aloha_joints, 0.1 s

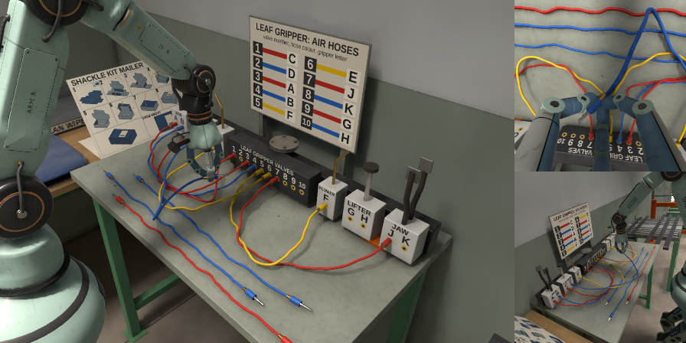R joints 2 13 116 -8 43 -59, 412 -36 155, 1 -10 -100, 46 88 -8, 7, tips 0 -15 145, 7 7 143, -5 8 143. Torso joints 290. Base. Camera -135 -771 752, 59 60 -54, 71 -70 0
[0.029, 0.226, 2.027, -0.134, 0.759, -1.022, 0.05, 0.000, -0.015, 0.145, 0.007, 0.007, 0.143, -0.005, 0.008, 0.143, 0.290, 0.000, 0.000, 0.000]

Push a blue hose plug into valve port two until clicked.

[-0.073, 0.332, 1.893, -0.147, 0.816, -1.142, 0.00, 0.000, 0.003, 0.135, -0.008, -0.005, 0.131, 0.009, -0.005, 0.130, 0.290, 0.000, 0.000, 0.000]
